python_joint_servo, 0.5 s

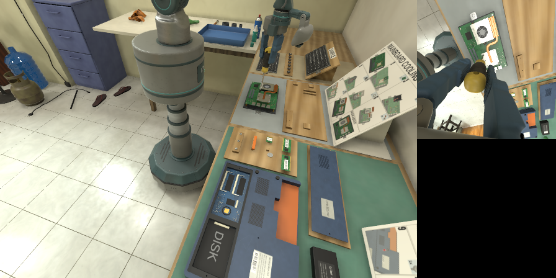R joints 14 25 119 0 36 121, 478 -116 1021, 0 0 -100, 71 -71 0, 32. Torso joints 274. Base. Camera 352 -940 1360, -11 69 -72, 99 17 2
arm.servo_j([0.252, 0.438, 2.079, -0.003, 0.622, 2.105])
arm.gripper.move(0.032)
torso.move(0.274)
base.move(0.000, 0.000, 0.000)

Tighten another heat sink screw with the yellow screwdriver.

arm.servo_j([0.224, 0.433, 2.087, -0.002, 0.618, 1.183])
arm.gripper.move(0.022)
